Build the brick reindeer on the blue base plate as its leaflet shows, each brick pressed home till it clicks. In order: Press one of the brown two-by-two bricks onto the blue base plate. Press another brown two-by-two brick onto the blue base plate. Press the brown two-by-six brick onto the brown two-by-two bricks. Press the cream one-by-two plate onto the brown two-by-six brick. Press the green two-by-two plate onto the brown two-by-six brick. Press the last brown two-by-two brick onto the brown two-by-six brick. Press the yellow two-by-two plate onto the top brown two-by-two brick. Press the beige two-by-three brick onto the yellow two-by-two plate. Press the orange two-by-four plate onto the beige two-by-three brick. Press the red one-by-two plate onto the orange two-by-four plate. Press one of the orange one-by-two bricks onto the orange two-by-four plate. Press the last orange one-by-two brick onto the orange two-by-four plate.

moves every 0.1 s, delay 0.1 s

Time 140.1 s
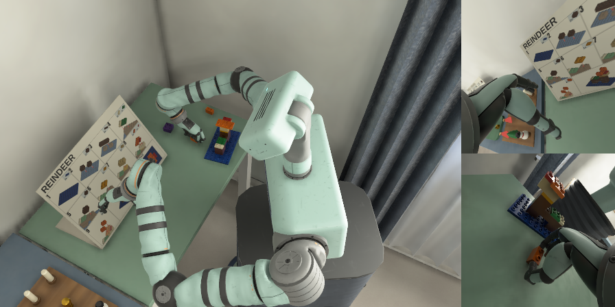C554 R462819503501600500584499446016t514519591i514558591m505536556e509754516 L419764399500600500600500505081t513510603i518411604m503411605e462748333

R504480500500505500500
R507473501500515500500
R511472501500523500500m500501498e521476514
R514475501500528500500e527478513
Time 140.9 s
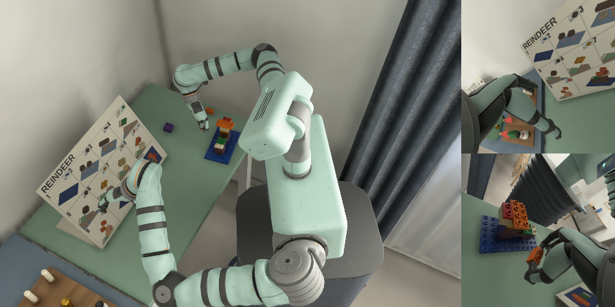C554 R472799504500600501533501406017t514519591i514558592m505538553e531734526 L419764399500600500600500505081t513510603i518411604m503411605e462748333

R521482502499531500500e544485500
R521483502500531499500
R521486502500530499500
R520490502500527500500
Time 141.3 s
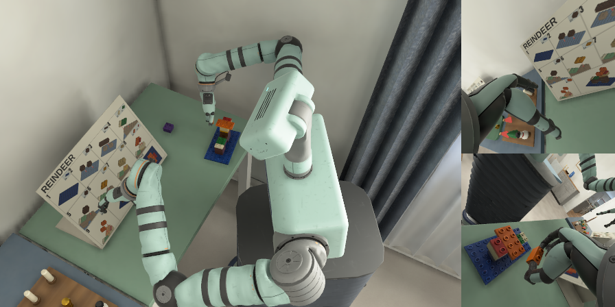C554 R481791505501600501487501401016t514519591i514558592m505538553e551729524 L419764399500600500600500505081t513510603i518411604m503411605e462748333

R516497502500519500500
R510506501499509500500
R505509500499503500500
R502506499
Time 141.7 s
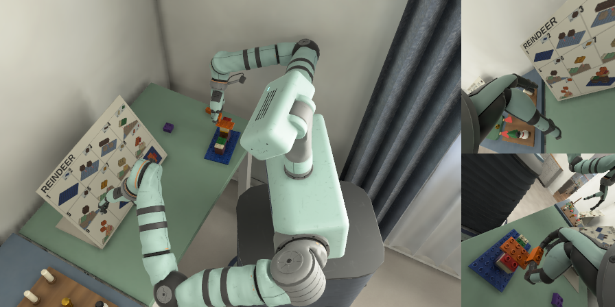C554 R486792506500600500469500405016t514519591i514558592m505538553e560731522 L419764399500600500600500505081t513510603i518411604m503411605e462748333

hold
hold
hold
R501503500
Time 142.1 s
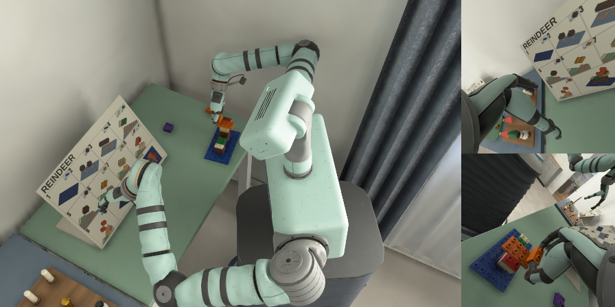C554 R486793506500600500469500405016t514519591i514558592m505538553e560731522 L419764399500600500600500505081t513510603i518411604m503411605e462748333

R501505500499500500500
R501505500
R501504500
R501504499
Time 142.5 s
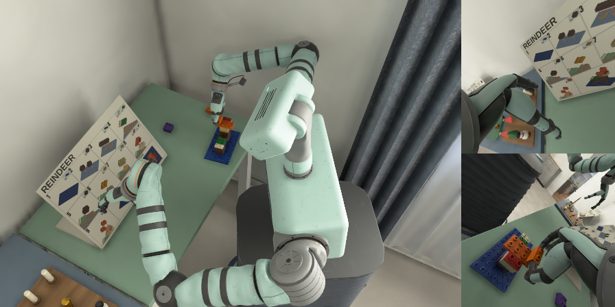C554 R486795506501600499469499405016t514519591i514558592m505538553e559732522 L419764399500600500600500505081t513510603i518411604m503411605e462748333

R501504499
hold
hold
hold
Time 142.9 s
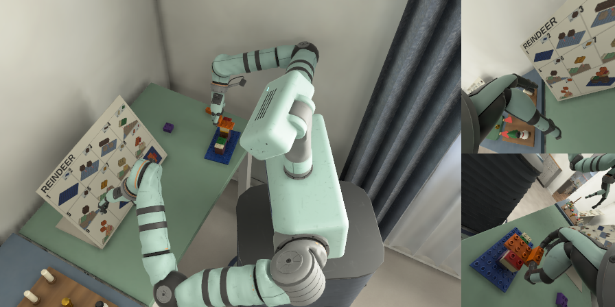C554 R486795506501600499469499405016t514519591i514558592m505538553e559733522 L419764399500600500600500505081t513510603i518411604m503411605e462748333

R501503499
R501505499
hold
R501504499
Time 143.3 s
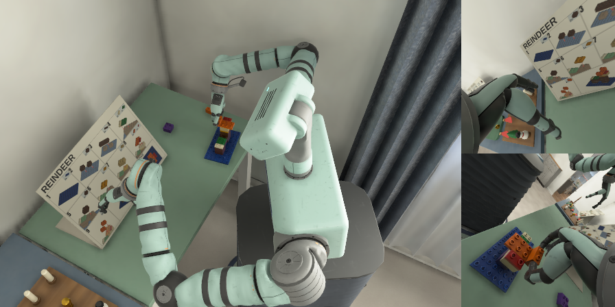C554 R486796506501600499469499405016t514519591i514558592m505538553e559733521 L419764399500600500600500505081t513510603i518411604m503411605e462748333

R501504499
R501505499
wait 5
R501501499t500505499i501493498
Rt500501500i500499500
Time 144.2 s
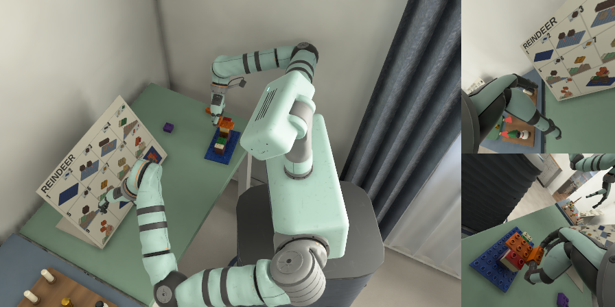C554 R486796506500600499469499405017t514519591i514558592m505538553e559734522 L419764399500600500600500505081t513510603i518411604m503411605e462748333

R501502499t500499500i500501500
Rt500498500i500502500
Rt500497500i500502500
Rt500497500i500503500
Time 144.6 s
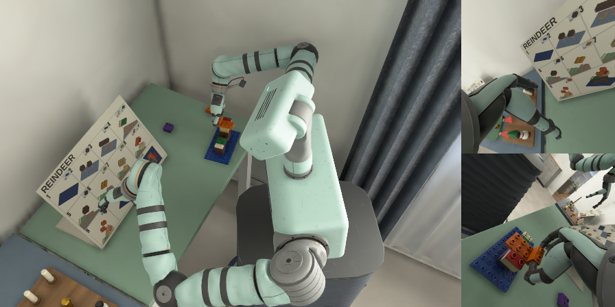C554 R486797506501600499469499405019t514517591i514560592m505538553e559734521 L419764399500600500600500505081t513510603i518411604m503411605e462748333

Rt498493500i499508500m500499503
R501499500t498495500m500499506
R500493500t499497500m500499506
R498486501500498500500m500500505
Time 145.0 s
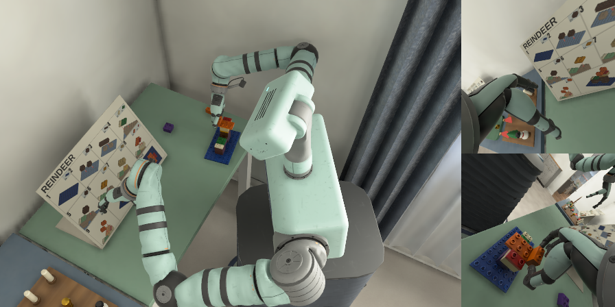C554 R486796506501600499469499405028t512511591i513567592m505536557e559733522 L419764399500600500600500505081t513510603i518411604m503411605e462748333

R489483507500489500500m500500504
R480485513501479500500
R475493518501473500500
R474502521500471500500i500499500
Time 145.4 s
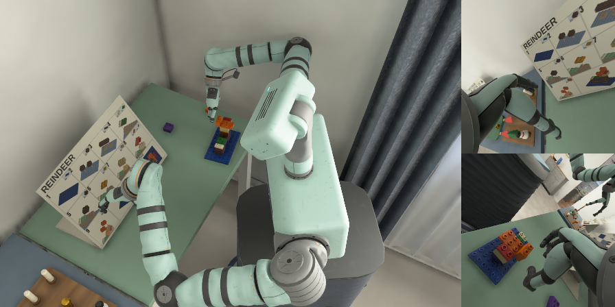C554 R479789510501600500491500400029t512511591i513568592m505536562e544728526 L419764399500600500600500505081t513510603i518411604m503411605e462748333

R480509525500470501500
R488514528501470501500
R497518529501470501500
R503520529502470501500
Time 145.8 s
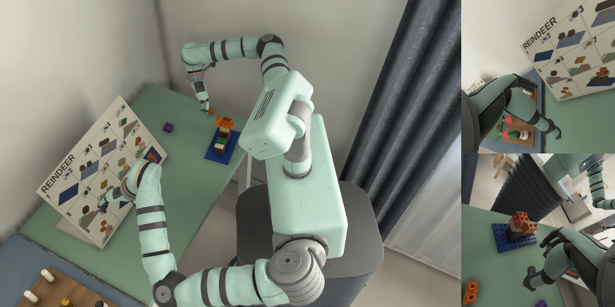C554 R471794522500600499536499407028t513511591i513567592m505536562e526731526 L419764399500600500600500505081t513510603i518411604m503411605e462748333

R506522527502469500500
R507523525501470500500
R507523522501473500500
R507522517502477500500
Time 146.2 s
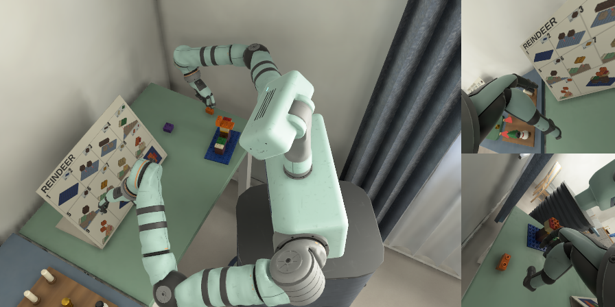C554 R473803535500600499574499432028t512511591i513567592m505536562e518740523 L419764399500600500600500505081t513510603i518411604m503411605e462748333

R505518510502485500500
R503514503501492500500
R502508500
hold
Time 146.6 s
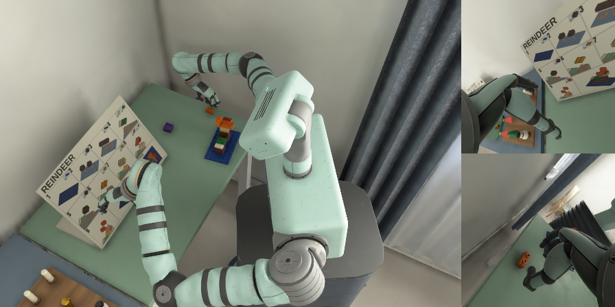C554 R475810539500600499586499448028t512511591i513567592m505536562e516745522 L419764399500600500600500505081t513510603i518411604m503411605e462748332

hold
hold
R503514498501501501500
R505525497
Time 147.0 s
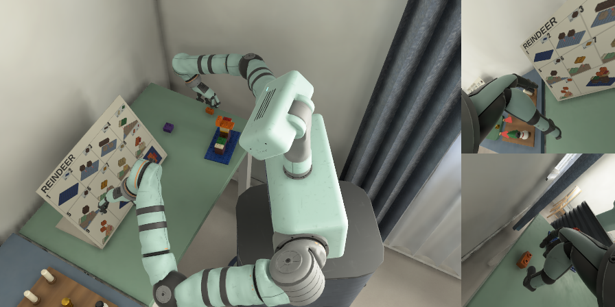C554 R475812539500600500585500448028t512511591i513567592m505536562e516747521 L419764399500600500600500505081t513510603i518411604m503411605e462748333

R504524498
R502517499
R501509499
hold
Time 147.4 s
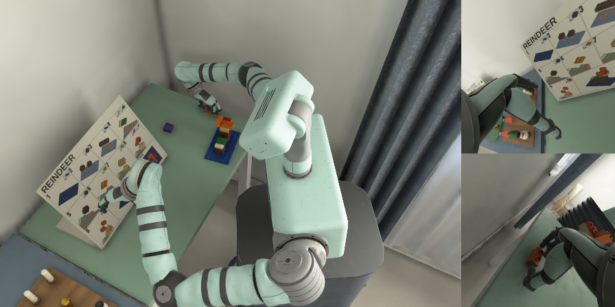C554 R476820539500600500585500447028t512511591i513567592m505536562e516753519 L419764399500600500600500505081t513510603i518411604m503411605e462748333

hold
Rt501503500i501497500
Rt501506500i501495500
Ri500495500
Ri500495500
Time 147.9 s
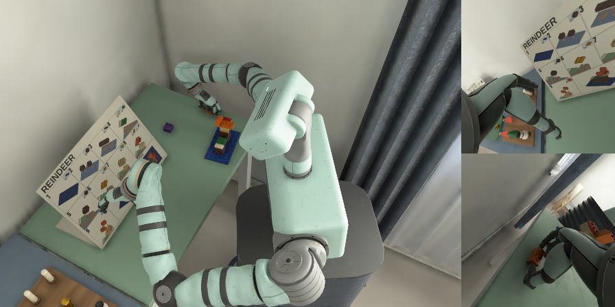C554 R476820539500600500585501447022t513515591i514563592m505536562e516753519 L419764399500600500600500505081t513510603i518411604m503411605e462748333

Ri500495500
Ri501495500
Rt500496500i501495500
Rt500500499i500498499
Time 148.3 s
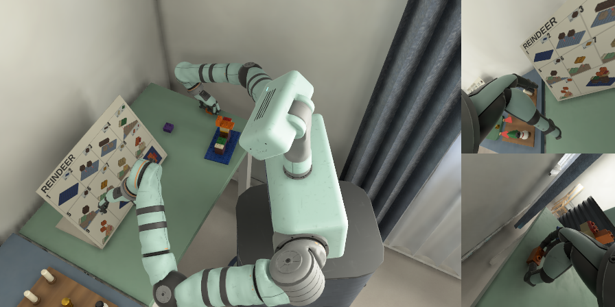C554 R476820539500600500585501447019t513516591i514558592m505536562e516753519 L419764399500600500600500505081t513510603i518411604m503411605e462748333

Rt501506498i501495497m500500498
Rt501512497i501492496m500500497
Rt501512497i502491496
Rt501512497i502488496m500500497
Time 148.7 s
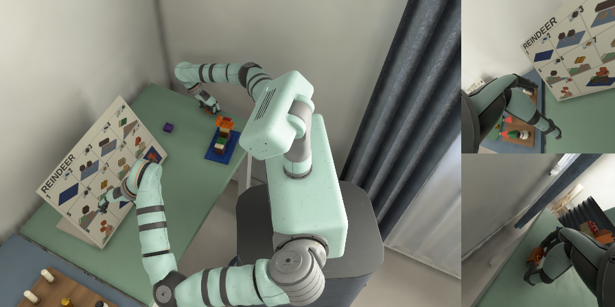C554 R476820539500600500585501447017t514518590i514557591m505536559e516753519 L419764399500600500600500505081t513510603i518411604m503411605e462748333

Ri502488495
Rm500500497
hold
R501499499
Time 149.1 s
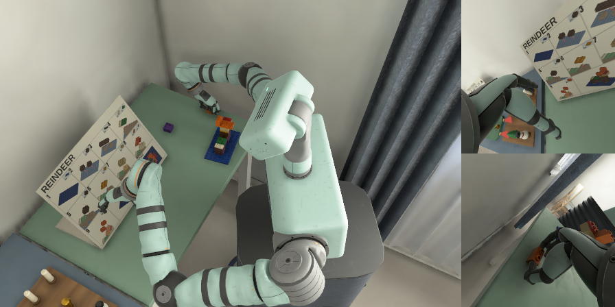C554 R476820539500600500585501447016t515518591i514558592m506536556e516753519 L419764399500600500600500505081t513510603i518411604m503411605e462748333

R501493499m500500498
R501483499
R503468496
R506455491t500511496m500501498
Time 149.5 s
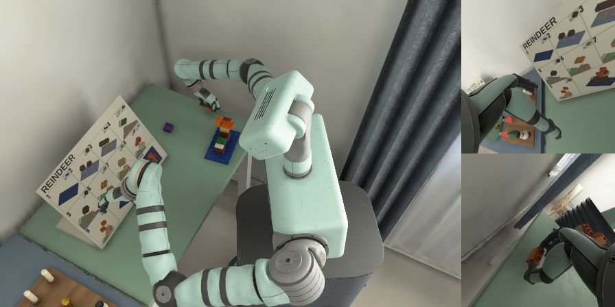C554 R476812538499600501585501448016t515518591i514558592m506536554e518746522 L419764399500600500600500505081t513510603i518411604m503411605e462748333

R509453479e517457513
R512456468e517457510
R512460463500501498500e513456506
R511464462500503496500e506458502 Le500498502
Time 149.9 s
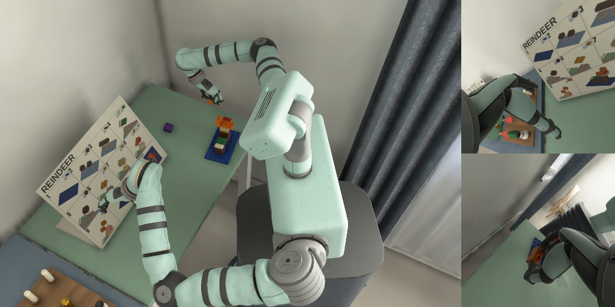C554 R480793527500600503585502447017t515518591i514558592m506537553e526727526 L419764399500600500600500505081t513510603i518411604m503411605e462748333

R509473469500513496500
R508484477500522496500
R508489481501526496500
R510492482503526496500
